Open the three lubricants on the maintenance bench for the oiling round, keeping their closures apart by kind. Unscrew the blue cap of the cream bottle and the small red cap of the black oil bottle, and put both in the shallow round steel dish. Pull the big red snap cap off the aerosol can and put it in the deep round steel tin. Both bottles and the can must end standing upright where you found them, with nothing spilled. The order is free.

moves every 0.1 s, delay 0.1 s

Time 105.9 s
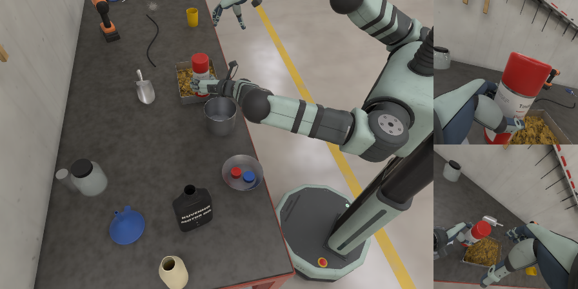C553 R504633470501600500403501525081t513490603i517587605m503589605r490590602e589602454 L481688467470537588594500533060t512494605i517422607m503423605r489423602e523631375

L547485509500503500500
L540488502500503500500
L533491498
L525494497500501500500
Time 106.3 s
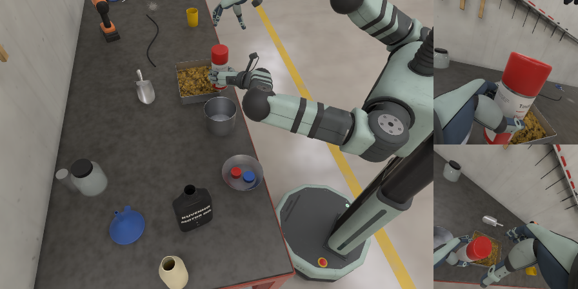C553 R505633470501600500403501524081t513490603i517587605m503589605r490590602e589602454 L499682471473537589596500529060t512494605i517422607m503423605r489423602e524631377

L519497498500501500500
L512503499500501500500
L509507499
L505505499t500465492i501512501r501508500
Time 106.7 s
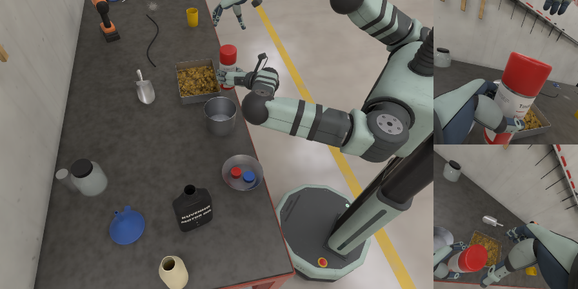C553 R505633470501600500403501524081t513490603i517587605m503589605r490590602e589602454 L505683470474537589596500528060t512494605i517422607m503423605r489423602e523634376

hold
hold
hold
R504508499e501503515 L502498500
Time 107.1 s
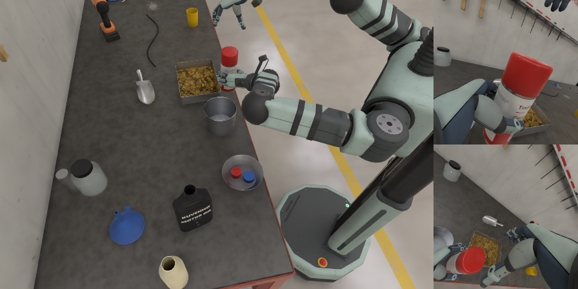C553 R505633470501600500403501525081t513490603i517587605m503589605r490590602e589602454 L506684470475537589596500527060t511495605i517422607m503423605r489423602e524634376

R504514499
R505518500
R505524499
R505530497e507514532
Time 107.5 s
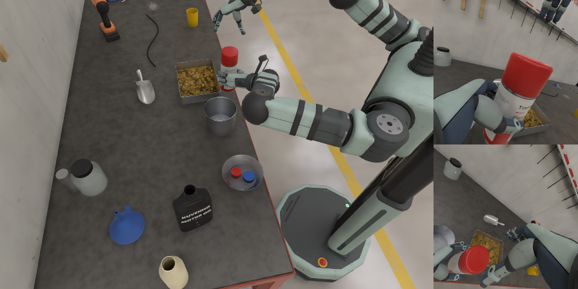C553 R505639470500600500403500525081t513490603i517587605m503589605r490590602e591603464 L506684470475537589596500527060t511495605i517422607m503423605r489423602e524634377

R505533496501499500500e507512526
R505534496501499500500e505512520 Lt503464493i500510502m501514499
R503534496
R503531498
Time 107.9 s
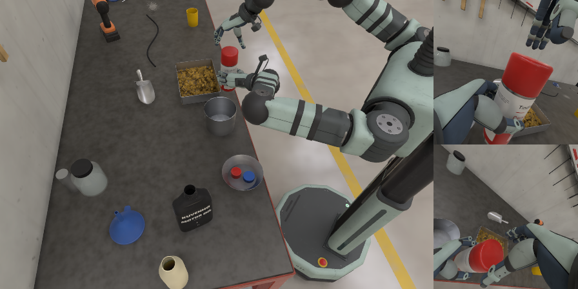C553 R506653469500600501403500524081t513490603i517587605m503589605r490590602e594608476 L506684470475537589596500527061t511495605i517421607m503423605r489423602e524634376

R502525499
R502516500
R502507499
hold
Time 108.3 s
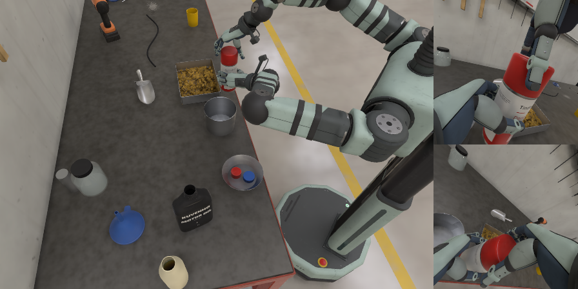C553 R506663469500600500403500524081t513490603i517587605m503589605r490590602e594614480 L506684470475537589596500527061t511495605i517420607m503423605r489423602e524634376

hold
hold
R502498502t500503501i500498500m500498500r500498500
R503496503t500506501i500495500m500495500r500495500 Lt504463492i500513501m501512498r500507501
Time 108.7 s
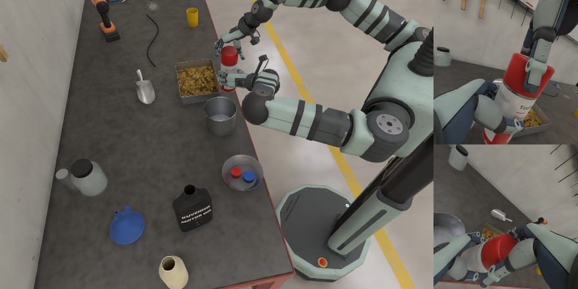C553 R506663469500600500403500524081t513490603i517587605m503589605r490590602e594614481 L506684470475537589596500527061t511495605i517420607m503423605r489423602e524634376

R503496502i500496500
Ri500503499m500495500r499496500
Rt500499500m500495500r499495500
Rm500495500
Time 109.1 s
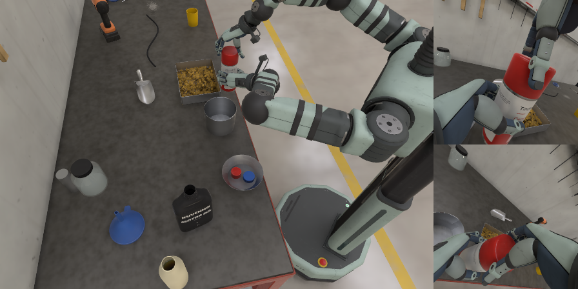C553 R506662470500600500403500524078t513493603i518584606m503583605r489583602e594614481 L506684470475537589596500527062t511496605i518420607m503424605r489424603e524634376

Rm500495500r500495500
Rt500499500m500495500r500495500
R502499500m500495500r500495500 Lt505462492m500511499r500505500
Rm500495500r500495500
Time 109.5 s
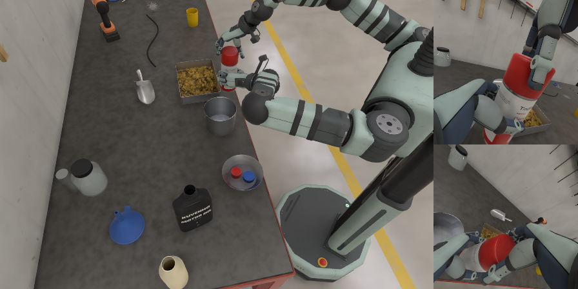C553 R506662470500600501403500524076t513492604i517585606m503577605r489577602e594614481 L506684470475537589596500527062t511496605i518420607m503424605r489424603e524634376

Rt500506502i500499500m500499500r501500500
Rt500521503i500492502m500495500r500501500
Rt501535502i500484503m500492499
Rt501537499i500483502m500490499
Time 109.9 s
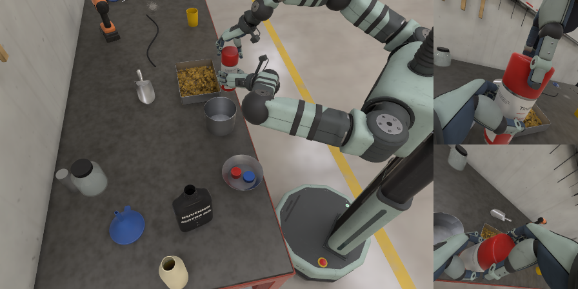C553 R506662470500600500403500524066t513500606i517581607m503576605r490576602e594614481 L506684470474537589596500527062t512496605i517420607m503424605r489424603e524634376

Rt501532498i499482501m500488498
Rt501530497i499482501m500487498r500499500
hold
R501497499i500486501m501487498 Lt506462492
R502495499
R502492500
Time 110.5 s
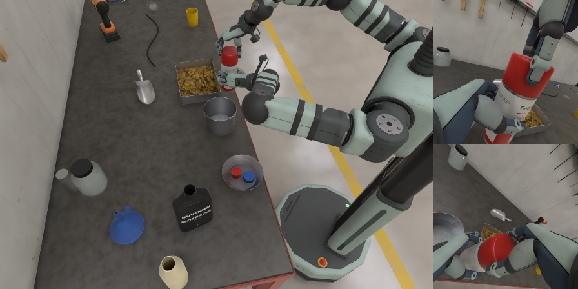C553 R506661470500600500403500524060t513504606i517577607m503575605r489576602e594613480 L506683470474537589596500527062t513496605i517420607m503424605r489424603e524634377

R502491500
R502490499
R502490499
R502496499
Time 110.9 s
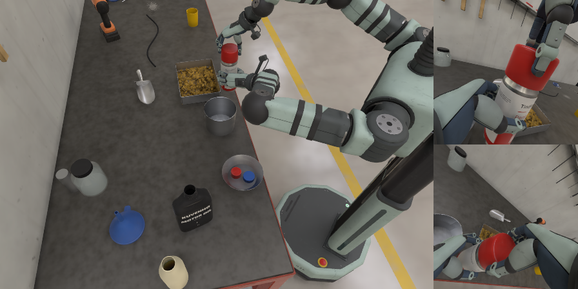C553 R506658470500600501403500524060t513504606i518577607m503575605r489576602e594612480 L506684470474537589596500527062t514497605i517420607m503425605r489425603e524634376

Lt502462492r501503500
hold
hold
hold
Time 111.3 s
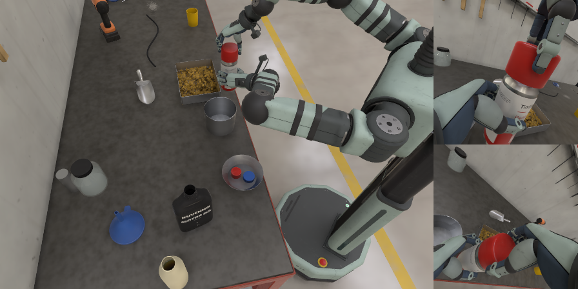C553 R506658470500600501403500524060t513504606i518577607m503575605r489576602e594611479 L506684470475537589596500527062t514496605i517420607m503425605r489425603e524634376

R502492500 Lt502462492r501505500
R502483500
R502471499
R503464498
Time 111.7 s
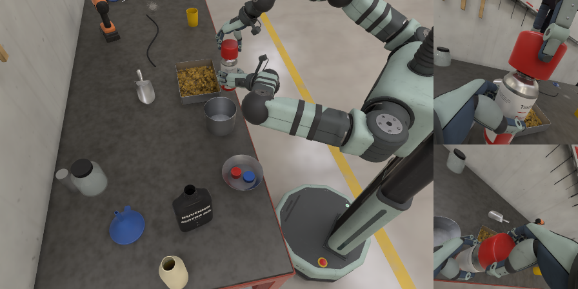C553 R506653470500600500403500524060t513504606i518577607m503575605r489576602e595609478 L506684470475537589596500527062t513496605i517420607m503425605r489425603e524634376

R502459498e501475474
R503461499e501475471 L500498499
R502467500e500483473 L492497497
R502477500e498490478 L482497495500499500500
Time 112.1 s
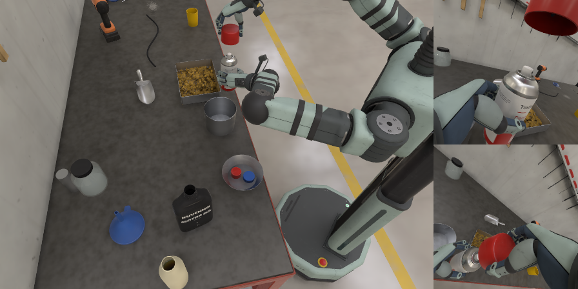C553 R506637469500600501403500524060t513504606i518577607m503575605r489576602e595600469 L505684470475537589596500527061t513496605i517420607m503425605r489425603e524634376

R502489500 L469496492500498500500
L459496490500497500500
L453495489
L453496487500498500500
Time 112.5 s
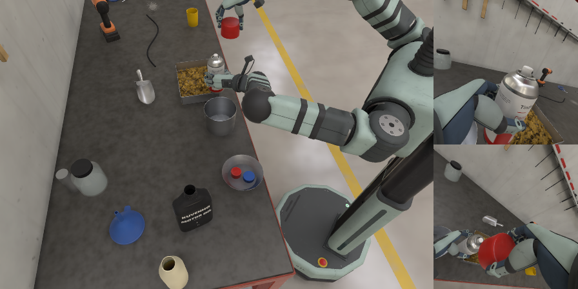C553 R506633469500600501403500524060t513504606i518577607m503575605r489576602e595596464 L490683467472537588595500530061t513496605i517420607m503425605r489425603e523629374

R503499499 L454497483500497501500
L456502479500496501500
L459507474500497500500
Rt502529498i499486501 L464512470500497500500
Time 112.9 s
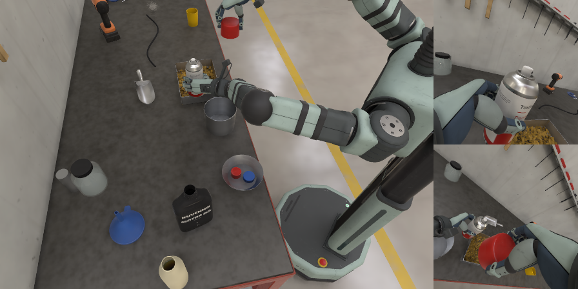C553 R506633469500600501403500524060t513504606i518577607m503575605r489576602e595596463 L470684459468537587594500534061t513496605i517421607m503425605r489425603e522627370

L469516466500497500500t501462492i500511501
R504500500 L475520463500497500500
L481523461500497500500
L484526460500497500500
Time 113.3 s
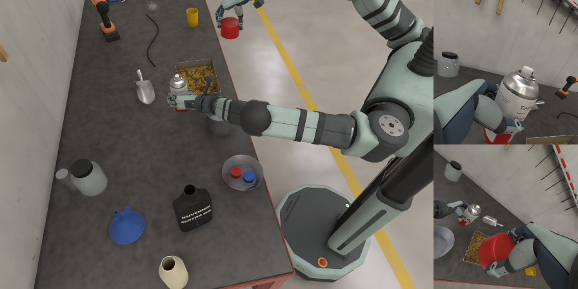C553 R506633469500600501403500524060t513504606i517577607m503575605r489576602e595596464 L457692445465537586592500538062t512496605i518420607m503424605r489424603e521630364

L485525461500497501500
L486524462500497501500
L489520468500497500500
L492516475
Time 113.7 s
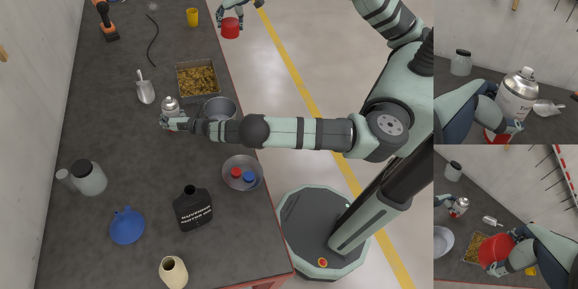C553 R506633469500600501403500524060t513504606i517577607m503575605r489576602e595596464 L450703428461537584591500542062t512496605i518420607m503424605r489424602e520635358

L495511483500499500500
L497509488
L499509493500499500500
L500510496t504462492i499512501m500511499
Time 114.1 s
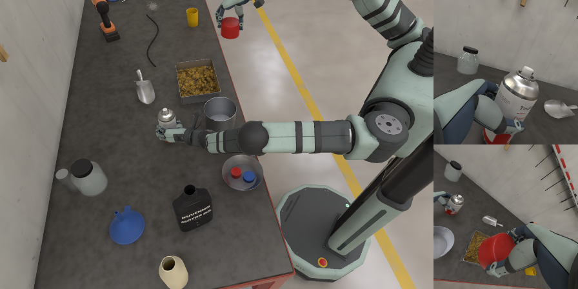C553 R506633469500600501403500524060t513504606i517577607m503575605r489576602e595596464 L447709421460537584590500543062t511496605i518420607m503424605r489424602e520640356

L501506499
L502501499
hold
hold
hold
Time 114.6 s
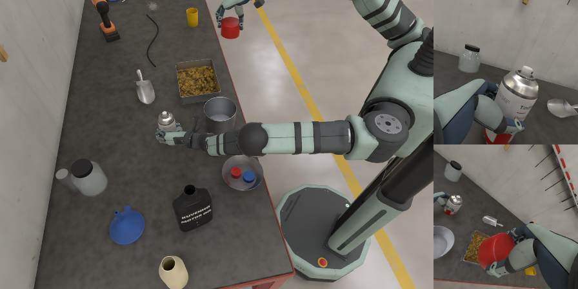C553 R506633469500600501403500524060t513504606i517577607m503575605r489576602e595596464 L447711421459537583590500544062t513496605i517420607m503424605r489424603e520642356

hold
R503501501
R504501501
hold
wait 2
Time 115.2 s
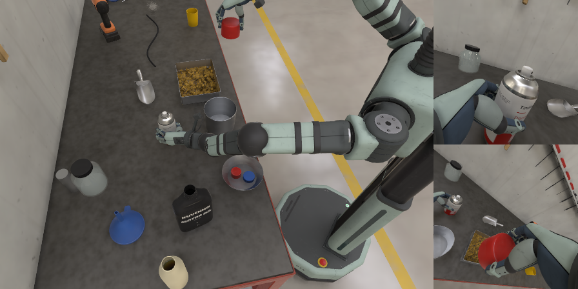C553 R506633470500600501403500524060t513504606i517577607m503575605r489576602e596596465 L447711421459537583590500544062t513496605i517420607m503424605r489424603e520642356

R501509495500499500500 L502499500t502471496i500509501m500508499r501504500
R500519490500498500500 L502499499t500490500i500503501m500503500r500501500
R499531485500497500500 L505499493t500501500i500499500m500499500r500499500
R498540481500497500500 L509498485e500498486
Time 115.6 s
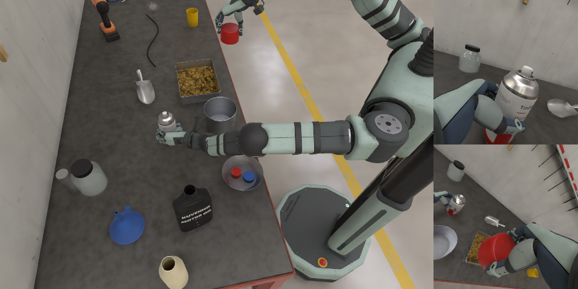C553 R505639467500600501402500522060t513504606i517577607m503575605r489576602e596597466 L447711420459537583590500544063t513498605i517420607m503424606r489424602e520642356

R496547476500496501500 L514497473i500498500m500499500r500499500
R496549473500496501500 L519495465t500499500m500499500r500498500
R496550473499495500500 L523487462t500502500m500497500r500496500
R496551474500495500500 L527477465499499500500t500508500i500495499m500493500r500492500
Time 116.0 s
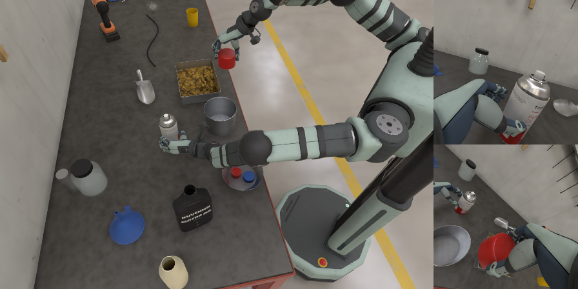C553 R503659457500600501401500517060t513504606i517577607m503575605r489576602e593605472 L453710408459538583590500544064t513498604i517420607m503423606r489423603e521639347

R496551475500495500500e485531495 L528468470499498500500t500512499i500493498m500490500r500490500
R496550475500496500500 L529462475499498500500t500510499i500493498m500490500r500491500
R496548477500496500500 L529460478498498499500i500495499r500494499
R496544479500496501500 L528460478498498499500
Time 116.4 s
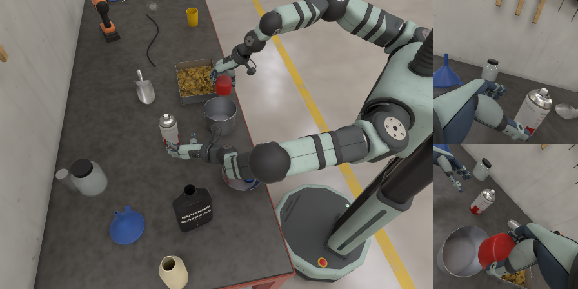C553 R500680446501600501401500510060t513504606i517577607m503575605r489576602e588617470 L464697396457539581588500547081t513509604i517413605m503412606r489412603e525628331

R498535486 L527460478498498500500e530491450
R501525493 L526462478498497500500e538512441
R502513498500499500500 L523468483e542538441
L521475490500500499500e540564454
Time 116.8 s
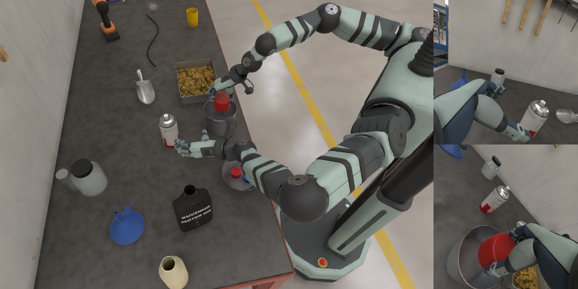C553 R499694440500600501400500507060t513504606i517577607m503575605r489576602e584626467 L476680386454542578586500550081t513510603i517413605m503410606r489410602e543630302

L517477491500500499500i500498499e536565473
Rt500529498i499486501m501487499 L514480488499498500500e528549484
L512483490
R502499501 L509488495
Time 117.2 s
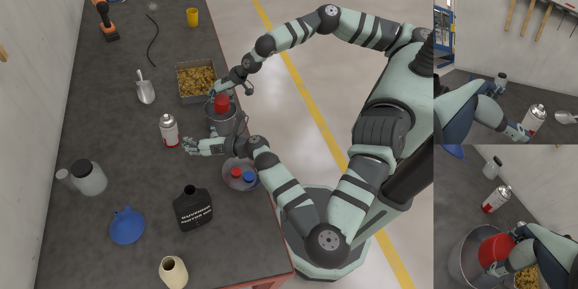C553 R499694440500600500400500506060t513504606i517577607m504575605r489576602e584626467 L481671382453543578586500551081t513511603i517415605m503410606r489410602e555651294

hold
L502498499500500499500
hold
hold
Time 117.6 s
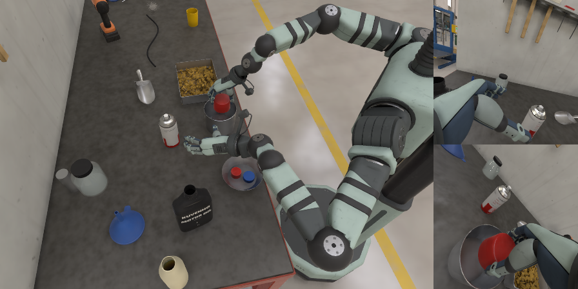C553 R499694441500600500400500506060t513504606i517577607m504575606r489576602e584626467 L482670382454543577586500551081t513511603i517415605m503410606r489410602e555652293

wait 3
R501498501
hold
R501498501
hold
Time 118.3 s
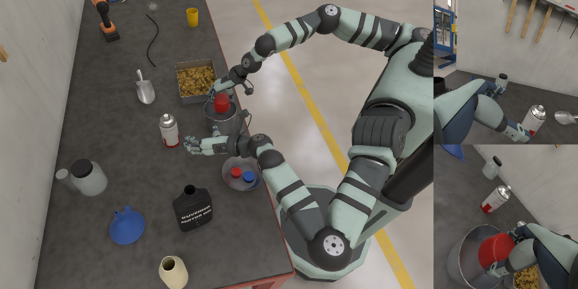C553 R499694441500600500400500506060t513504606i517577607m504575606r489576602e584626467 L482670382454543577586500551081t513511603i517415605m503410606r489410602e555652293

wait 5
Rt502528498m500487499
hold
hold
R501505500
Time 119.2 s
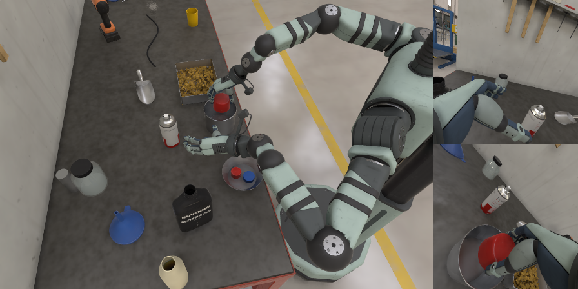C553 R499694441500600501400500506060t513504606i517577607m503575606r489576602e584626467 L482670382454543577586500551081t513511603i517414605m503410606r489410602e555652293

R499513501
R499523501
R500529502
R501533501
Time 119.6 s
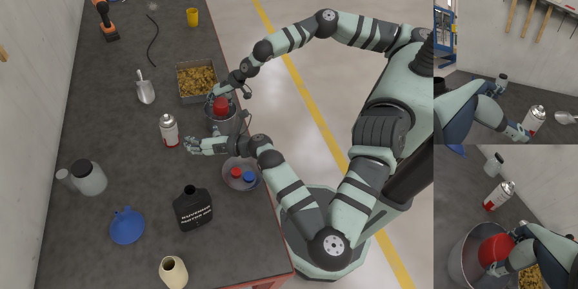C553 R498701441500600500400500506060t513504606i517577607m503575606r489576602e584629466 L482670382454543577586500551081t513511603i517414605m503410606r489410602e555652293

R502534501
R502532500 L502499500
R502528500
R502522500e500519495
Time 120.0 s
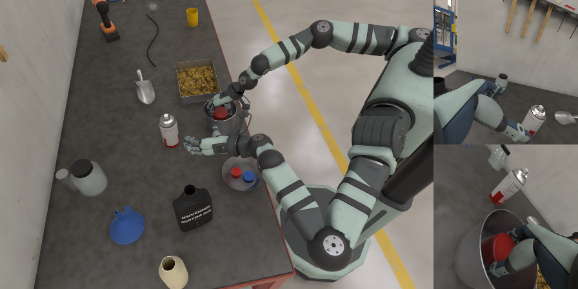C553 R498715441500600500400500506060t513504606i517577607m503575606r489576602e583638464 L482670382454543577586500551081t513511603i517414605m503410606r489410602e555652293

R502515500e500516496
R502507501
Rt500529498
R502503501
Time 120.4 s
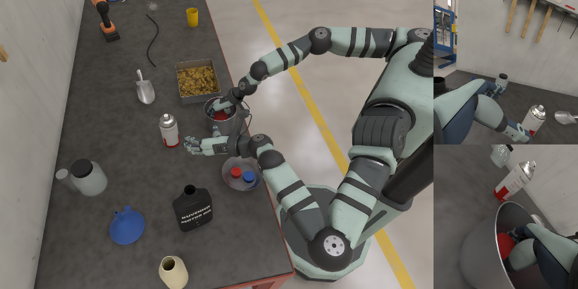C553 R498720441500600500400500506060t513504606i517577607m503575606r489576602e583643463 L482670381454543577586500551081t513511603i517414605m503410606r489410602e555652293

hold
hold
R501499501
hold
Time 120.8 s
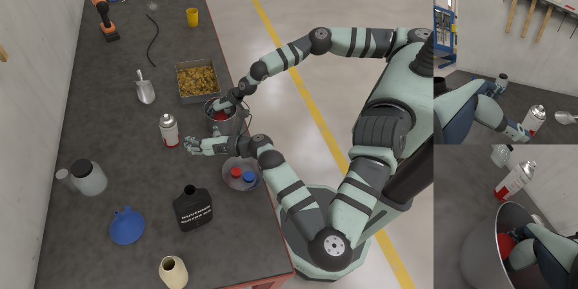C553 R498720441500600500400500506060t513504606i517577607m503575606r489576602e583643463 L482670381454543578586500551081t513511603i517414605m503410606r489410602e555652293

hold
R502500500
hold
R502499500
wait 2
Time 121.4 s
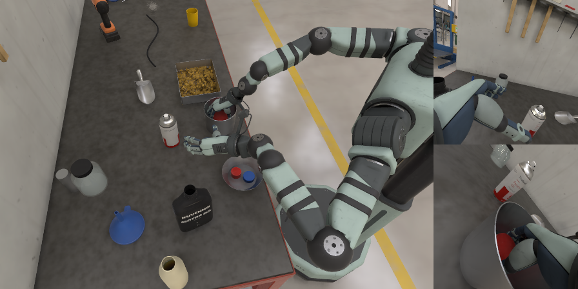C553 R498720441500600500400500506060t513504606i517577607m503575606r489576602e583643463 L482670382454543577586500551081t513511603i517414605m503410606r489410602e555652293

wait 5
Rt500526498i500488501m501488499
Rt500511501i500495501m500495500
Rt500499500i499500500m500500501
Ri499500500m500501500r500501500
Ri499500500
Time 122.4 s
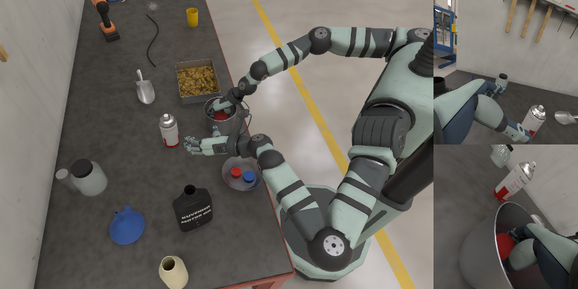C553 R498720441500600500400500506064t512502606i517579607m503576606r489576602e583643463 L482670382454543577586500551081t513511603i517414605m503410606r489410602e555652293

Rt500501500i501500500m500501499r500502500
Rt500500501i500501500m500502500r500503500
Rt500499500i500501500m500503500r500503500
Ri500501500
Rm500501500
Rr500501500
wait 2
Rt501502501i500497501m500499500r500499500
Rt501498499i500499500m500502500r500503500
Rt501494498i500503499m500506499r500507500
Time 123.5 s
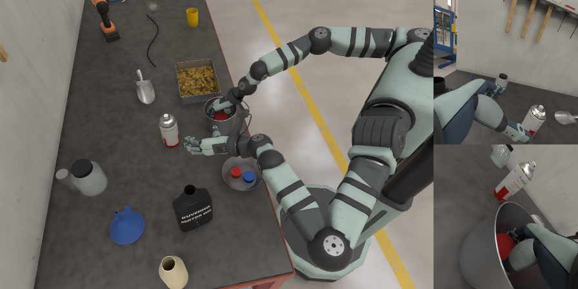C553 R498720441500600500400500506070t512499606i517582606m503579606r489580602e583643463 L482670382454543577586500551081t513511603i517414605m503410606r489410602e555652293

Rt501492497i500506498m500509499r500509500
Rt500493498i500507498r500508499
Rr500506499
hold
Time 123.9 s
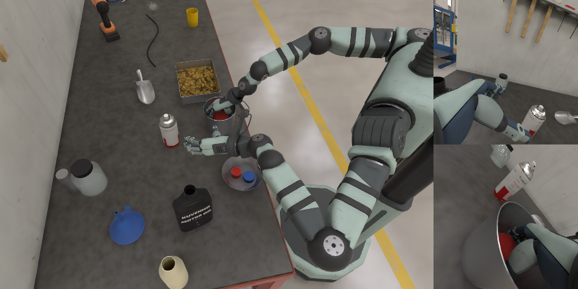C553 R498720441500600500400500506081t513494604i517588605m503588605r489587603e583643463 L482670382454543577586500551081t513511603i517414605m503410606r489410602e555652293

Rt500496499
Ri500499500r500504499
Rt500495498
Rt500494498m501500500
Rr500504498
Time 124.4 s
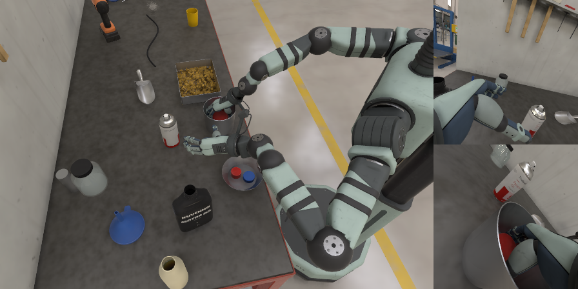C553 R498720441500600500400500506081t512494604i517587605m503588605r490588603e583643463 L482670382454543577586500551081t513511603i517414605m503410606r489410602e555652293

Rt501494498r499504498
Rt502495498
hold
Rt502496499
Rt503497499r499506498
hold
Rt503499500
Rt503498500r499506498
Rt503499500r498507498
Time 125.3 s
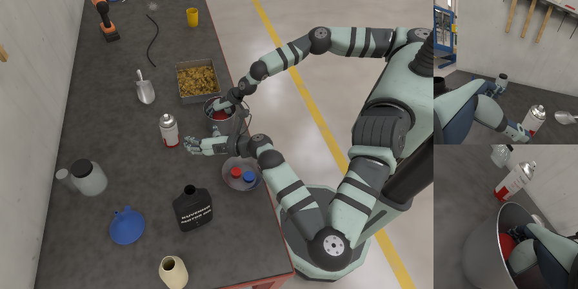C553 R498720441500600500400500506080t514496604i517588604m504588605r490588602e583643463 L482670382454543577586500551081t513511603i517414605m503410606r489410602e555652293

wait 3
Rr500504499
hold
Rt500498499r500503499
hold
hold
Rt500497500r500502499
Rt500497500
hold
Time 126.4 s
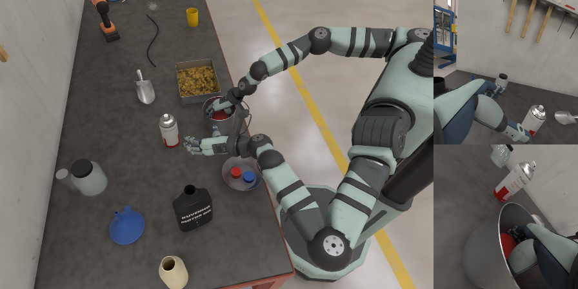C553 R498720441500600500400500506079t514497604i517588604m504588605r490590602e583643463 L482670382454543577586500551081t513511603i517414605m503410606r489410602e555652293

hold
Rt499498499
Rr500501499
hold
Rt500498500
hold
hold
Rr499501500
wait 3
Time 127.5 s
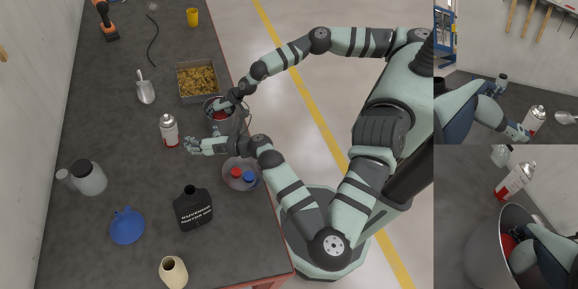C553 R498720441500600500400500506079t513496604i517588604m504588605r489589602e583643463 L482670382454543577586500551081t513511603i517414605m503410606r489410602e555652293

hold
Rr500500501
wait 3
Rt500497500r500499500
Rt500495500
hold
Rt500496498
Rt500496498r500501499
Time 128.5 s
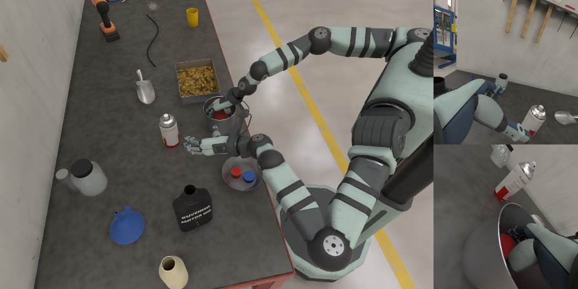C553 R498720441500600500400500506081t513493604i517588604m504588605r489588603e583643463 L482670382454543577586500551081t513511603i517414605m503410606r489410602e555652293

hold
hold
Rt500497499
Rt500501500i500498501m500497500r500500499
Rt501498499i500501500m500501500r500504499
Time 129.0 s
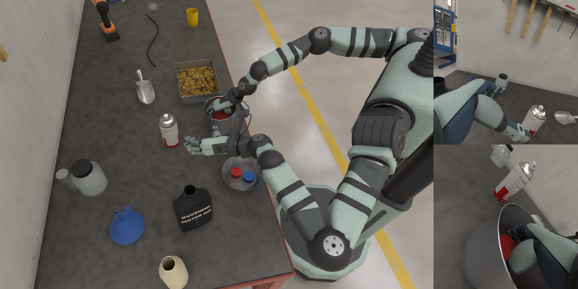C553 R498720441500600500400500506081t513493603i517588604m504588605r489586602e583643463 L482670382454543577586500551081t513511603i517414605m503410606r489410602e555652293

Rr500506499
Rt501498499m500503500
Rt501498500r500506499
Rt501499500r500506499
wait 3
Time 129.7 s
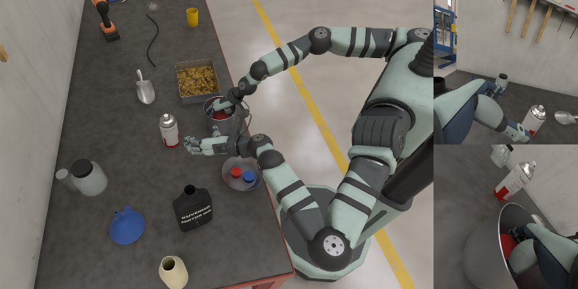C553 R498720441500600500400500506081t513495604i517589604m504589605r490590603e583643463 L482670382454543577586500551081t513511603i517414605m503410606r489410602e555652293

Rt501498499r499504498
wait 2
Rt502498500
Rr499505498
Rr498505498
hold
Rt501497499
hold
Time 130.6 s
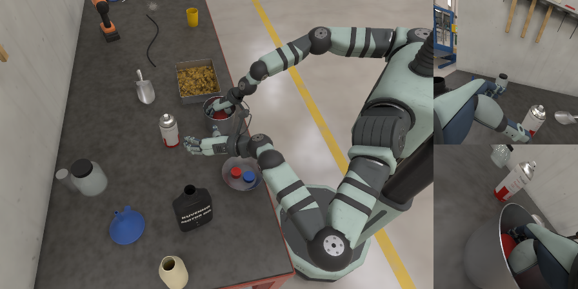C553 R498720441500600500400500506080t514496604i517589604m504589605r489590602e583643463 L482670382454543577586500551081t513511603i517414605m503410606r489410602e555652293

hold
Rt500497499
hold
Rr500504499
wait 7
Rr500504499
hold
hold
hold
Rt500496499r500504498
hold
hold
hold
hold
